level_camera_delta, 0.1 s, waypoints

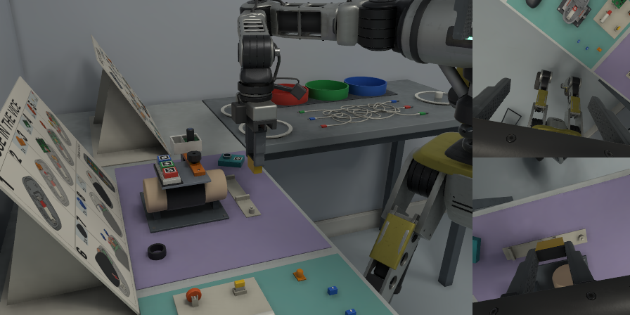R 36 354 809, 0 100 0, 30 0 -96, 38. L 285 63 440, 0 100 0, -67 0 74, 110. Base. Camera 454, 0 41 91, 100 1 0

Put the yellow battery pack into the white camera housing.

R484476508500501500490 L501499500 B499500500
